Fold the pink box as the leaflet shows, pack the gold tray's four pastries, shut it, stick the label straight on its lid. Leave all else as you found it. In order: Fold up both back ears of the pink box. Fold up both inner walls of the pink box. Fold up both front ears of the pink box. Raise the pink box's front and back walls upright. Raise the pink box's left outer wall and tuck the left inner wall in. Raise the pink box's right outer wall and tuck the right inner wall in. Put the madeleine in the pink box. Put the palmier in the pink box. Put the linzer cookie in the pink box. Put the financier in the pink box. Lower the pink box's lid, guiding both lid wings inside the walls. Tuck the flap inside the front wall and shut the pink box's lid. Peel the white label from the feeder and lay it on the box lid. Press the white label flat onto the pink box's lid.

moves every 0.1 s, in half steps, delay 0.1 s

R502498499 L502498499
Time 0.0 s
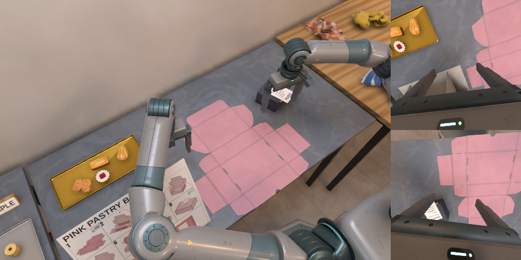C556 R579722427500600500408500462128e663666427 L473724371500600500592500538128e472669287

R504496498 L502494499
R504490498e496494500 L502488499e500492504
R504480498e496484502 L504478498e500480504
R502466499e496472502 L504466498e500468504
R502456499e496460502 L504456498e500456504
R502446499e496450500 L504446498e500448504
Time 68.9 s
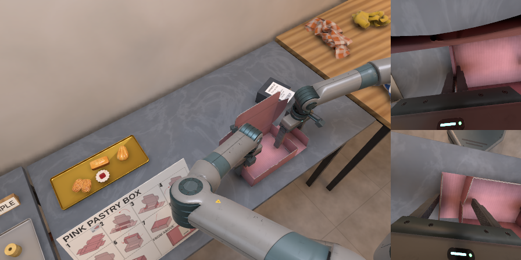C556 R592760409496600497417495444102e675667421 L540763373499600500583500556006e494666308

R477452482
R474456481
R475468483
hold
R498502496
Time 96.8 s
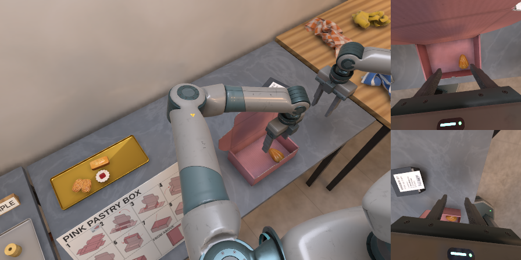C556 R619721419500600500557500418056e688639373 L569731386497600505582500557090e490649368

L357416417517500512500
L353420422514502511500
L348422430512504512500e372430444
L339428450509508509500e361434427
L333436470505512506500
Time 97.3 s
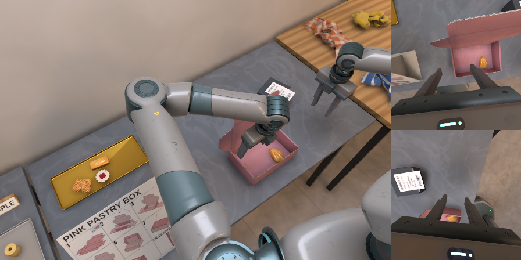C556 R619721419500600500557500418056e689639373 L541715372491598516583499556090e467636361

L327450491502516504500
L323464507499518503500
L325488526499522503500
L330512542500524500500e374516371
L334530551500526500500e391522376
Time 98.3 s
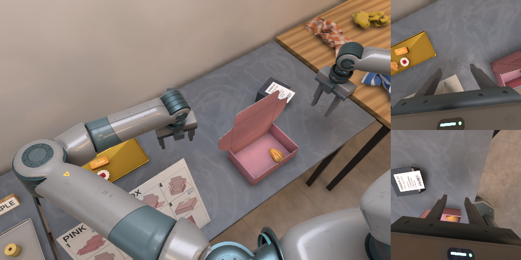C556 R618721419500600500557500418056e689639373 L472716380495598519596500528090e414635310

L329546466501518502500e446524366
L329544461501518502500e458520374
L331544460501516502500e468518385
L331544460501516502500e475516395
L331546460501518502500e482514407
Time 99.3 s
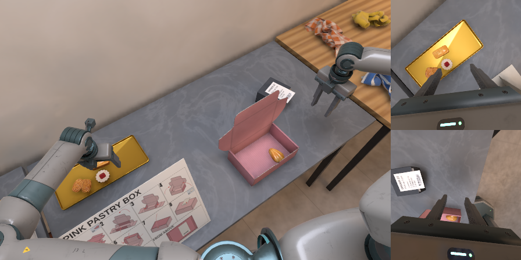C556 R618721419500600500557500418056e688639373 L406735366500598520600499504090e404642271

L345560463501516502500
L364576467501514502500
L407578478
L450566487
L482542495
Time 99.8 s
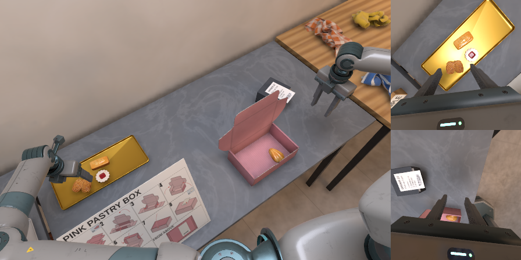C556 R618721419500600500557500418056e688639373 L382747360502598520600499496090e404645272

hold
hold
L501500497501500502500
hold
hold
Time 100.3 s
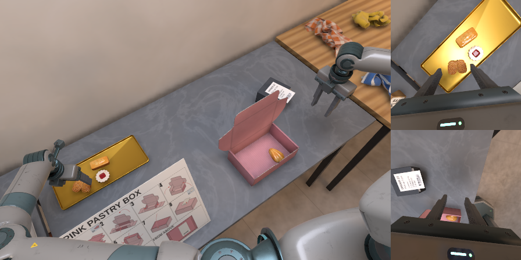C556 R618721419500600500557500418056e688639373 L381751360501598521600500496090e404647274

L505510502500498500497
L508520503500496500496
L509532505
L505536502
L504540500
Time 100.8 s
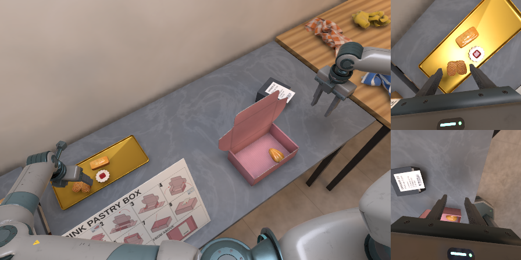C556 R618721419500600500557500418056e688639373 L382755361501598521600500497086e405647275

L504538498e504510529
L502530499e504508524
L502520499
hold
hold
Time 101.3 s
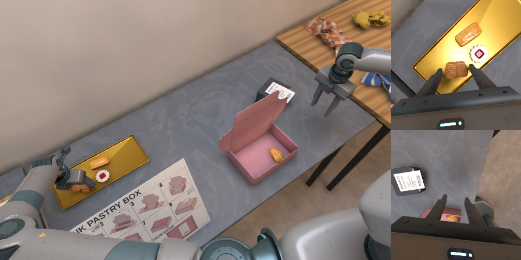C556 R618721419500600500557500418056e688639373 L382762361501598520600500497086e405649279

hold
L501498497500500500497
L501498497500500500496
hold
L504496498501500502497
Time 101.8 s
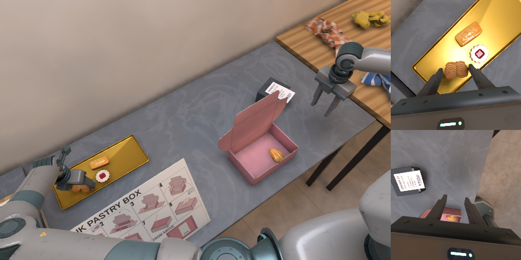C556 R618721419500600500557500418056e688639373 L382762361501598520600500497082e405650279

hold
L504496498500500500497
hold
L502496499500498500497
hold
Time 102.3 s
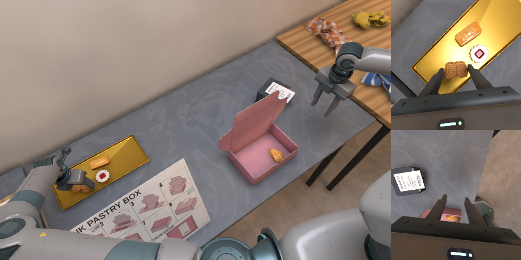C556 R618721419500600500557500418056e688639373 L382762361501598520600500497073e405650279

L502496499500500500497
hold
hold
hold
L501494497
L501488497
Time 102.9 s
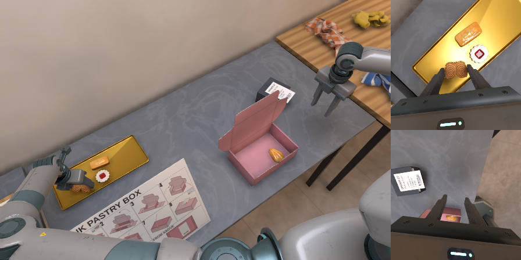C556 R618721419500600500557500418056e688639373 L382762361501598520600500498071e405650279

L501474497
L502458499
L502438499
L504424498
L501438497
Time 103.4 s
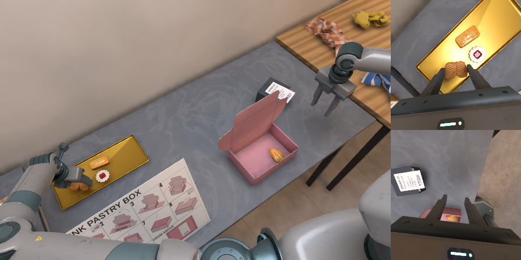C556 R618721419500600500557500418056e688639373 L382756361501598520600500498071e405648277

L504460498
hold
hold
hold
hold
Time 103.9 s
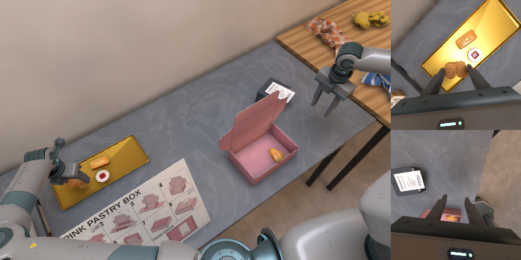C556 R618721419500600500557500418056e688639373 L382750361501598520600500498071e404646274

hold
hold
L504496498
L505496498
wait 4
L506468499
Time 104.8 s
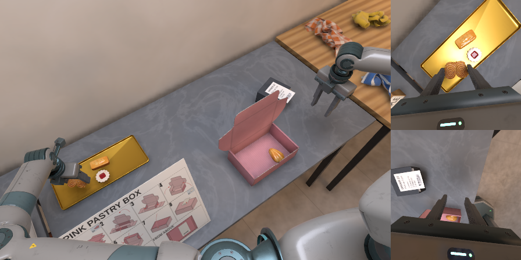C556 R618721419500600500557500418056e688639373 L382749361501598520600500498071e404646273

L516438502501498502500
L552420509501494502500
L594418519500490500500
L631432527500488500500
L650442531500486500500e500484515
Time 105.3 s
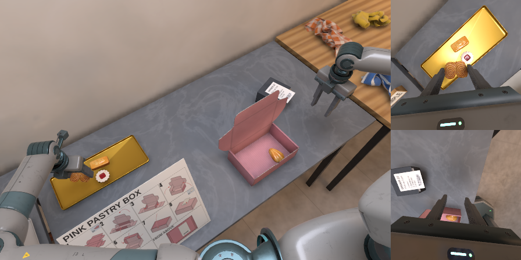C556 R618721419500600500557500418056e688639373 L391739362500598521600500501071e404643269

L657450532500484500500e501484530
L660454533500484500500e503484545
L662456532499484498500
L661456530499484498500
L662456532499484498500
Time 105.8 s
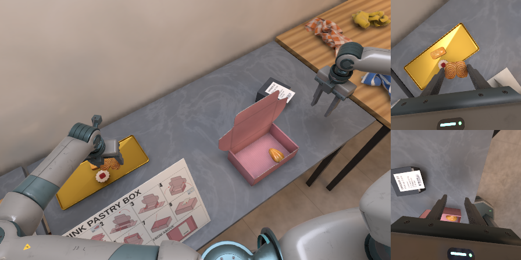C556 R618721419500600500557500418056e688639373 L421729369497598520599501511071e404641274

L662456532502484499500
L662456532502484499500e525482603
L661456530502484499500e532478615
L661456530499484498500
L661456530499484498500
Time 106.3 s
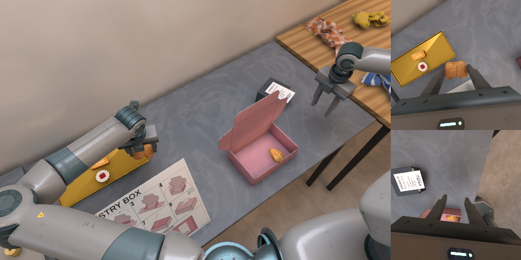C556 R618721419500600500557500418056e688639373 L452721376495598521598501522071e407638291

L663456525499484498500
L663456516499482498500e564472631
L660456496500480500500
L658454475500478500500
L656456456500478500500
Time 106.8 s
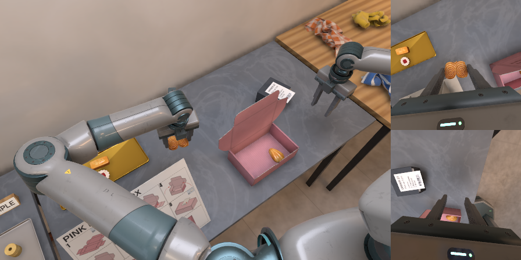C556 R618721419500600500557500418056e688639373 L483713380493598519594500534071e418633316

L653458446502476499500
L655468445501476497500e602476614
L656482452499476498500e622478620
L659504463499478498500
L658526477499482498500
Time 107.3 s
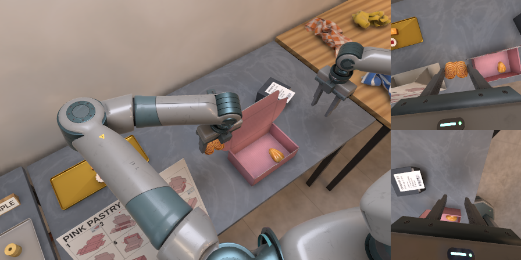C556 R618721419500600500557500418056e688639373 L513707371490598518588500548071e436628339

L653550499499484498500
L640566524500488500500
L619582554500490500500
L596594577e603568552
L571606593501498497500e581576534
